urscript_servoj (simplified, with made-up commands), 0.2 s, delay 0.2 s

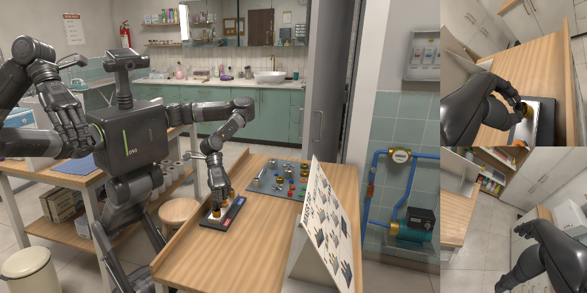R joints 139 65 -83 100 -82 106 -144, 368 -343 464, 0 0 -100, 100 0 0, 96, tips 15 -12 123, 21 106 124, 4 106 125, -13 107 122, -28 104 102. L joints 97 44 -107 124 50 -53 63, 425 72 89, 5 -3 -100, -84 55 -6, 16, tips 15 -30 125, 24 -61 126, 7 -61 125, -10 -41 64, -21 -39 58. Torso joints 327. Base. Camera 1116 -592 703, -65 66 -37, 72 69 -4
right: servoj([2.4273, 1.1383, -1.4516, 1.7457, -1.4347, 1.8450, -2.5106])
right: rq_move(0)
right: set_thumb([0.015, -0.012, 0.123])
right: set_index([0.021, 0.106, 0.124])
right: set_middle([0.004, 0.106, 0.125])
right: set_ring([-0.013, 0.107, 0.122])
right: set_little([-0.028, 0.104, 0.102])
left: servoj([1.6887, 0.7619, -1.8633, 2.1614, 0.8725, -0.9258, 1.0991])
left: rq_move(213)
left: set_thumb([0.015, -0.030, 0.125])
left: set_index([0.024, -0.061, 0.126])
left: set_middle([0.007, -0.061, 0.125])
left: set_ring([-0.010, -0.041, 0.064])
left: set_little([-0.021, -0.039, 0.058])
set_torso([0.327])
set_base([0.000, 0.000, 0.0000])

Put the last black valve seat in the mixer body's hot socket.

left: servoj([1.6559, 0.7620, -1.8690, 2.1569, 0.8215, -0.9179, 1.1140])
left: rq_move(223)
left: set_thumb([0.015, -0.033, 0.124])
left: set_index([0.024, -0.059, 0.125])
left: set_middle([0.006, -0.059, 0.125])
left: set_ring([-0.010, -0.041, 0.065])
left: set_little([-0.021, -0.040, 0.057])
set_base([0.000, 0.000, 0.0001])
